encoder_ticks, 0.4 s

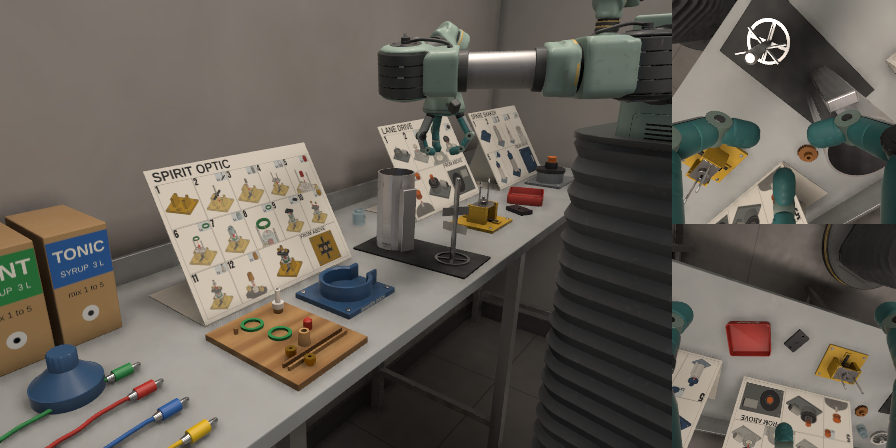R joints -18 128 21 111 -83 91 93, 393 -382 371, 0 0 -100, 0 100 0, 142, tips 0 -82 147, 71 41 147, -71 41 147. L joints 87 45 -78 115 -131 124 112, 449 204 248, 1 0 -100, 9 100 0, 39, tips 0 27 133, 24 -14 132, -24 -14 133. Torso joints 479. Base. Camera -306 1088 458, 75 -58 -32, -61 -79 -1
1845,3503,2285,3313,1099,3086,3107,142,0,-82,147,71,41,147,-71,41,147,3040,2556,1161,3353,555,3457,3318,39,0,27,133,24,-14,132,-24,-14,133,479,0,0,2048

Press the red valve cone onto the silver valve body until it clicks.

1844,3504,2285,3312,1099,3086,3107,142,0,-82,147,71,41,147,-71,41,147,3030,2790,1159,3392,577,3429,3199,39,0,27,133,24,-14,132,-24,-14,133,479,0,0,2048
